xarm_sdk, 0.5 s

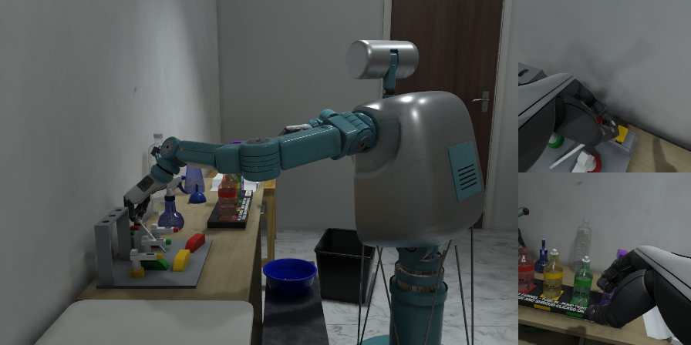R 515 42 950, -4 64 -77, 82 47 34, 32, tips 15 24 124, 21 70 125, 4 71 125. L 534 659 841, 44 -12 -89, 5 -99 16, 0, tips 15 -36 124, 16 -57 125, 7 -44 66. Base. Camera -570 1292 1225, 68 -70 -21, -72 -70 -2
right.set_servo_cartesian([515.0, 42.2, 949.9, 156.0, -32.5, 133.1])
right.set_gripper_position(281)
right.move_thumb(15.1, 23.5, 124.2)
right.move_index(21.4, 69.8, 125.4)
right.move_middle(4.0, 70.7, 125.5)
left.set_servo_cartesian([534.3, 658.7, 841.2, 170.0, -25.6, 7.2])
left.set_gripper_position(0)
left.move_thumb(15.2, -35.6, 124.4)
left.move_index(16.3, -57.0, 125.2)
left.move_middle(6.5, -43.8, 66.0)
base.move(0.0, 0.0, 0.0)

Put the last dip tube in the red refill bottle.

right.set_servo_cartesian([514.9, 42.1, 950.0, 156.0, -32.5, 133.1])
right.move_thumb(15.0, 23.4, 124.2)
right.move_index(21.4, 70.0, 125.4)
right.move_middle(4.0, 70.7, 125.4)
left.set_servo_cartesian([555.8, 611.3, 921.6, 163.3, -25.6, 2.9])
left.set_gripper_position(3)
left.move_thumb(16.3, -46.5, 121.1)
left.move_index(17.8, -47.0, 121.6)
left.move_middle(6.6, -44.9, 62.2)
